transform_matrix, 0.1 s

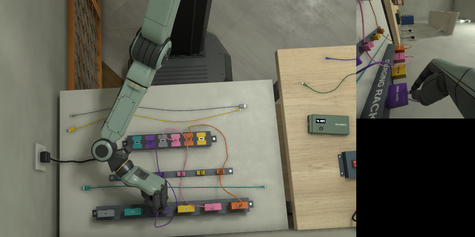R 718 -113 969, 82 17 -55, 11 89 45, 0, tips 14 49 147, 22 65 150, 8 54 75, -13 52 68. Base. Camera 686 -52 2269, -20 1 -98, 5 100 0
matrix: -0.563 0.110 0.819 0.718 0.426 0.888 0.173 -0.113 -0.709 0.446 -0.547 0.969; gripper: 0.000; thumb: 0.014 0.049 0.147; index: 0.022 0.065 0.150; middle: 0.008 0.054 0.075; ring: -0.013 0.052 0.068
base: 0.000 0.000 0.000

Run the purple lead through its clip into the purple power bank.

matrix: -0.568 0.110 0.815 0.719 0.436 0.881 0.185 -0.113 -0.698 0.460 -0.549 0.966; thumb: 0.021 0.067 0.141; index: 0.026 0.044 0.142; middle: 0.008 0.054 0.076
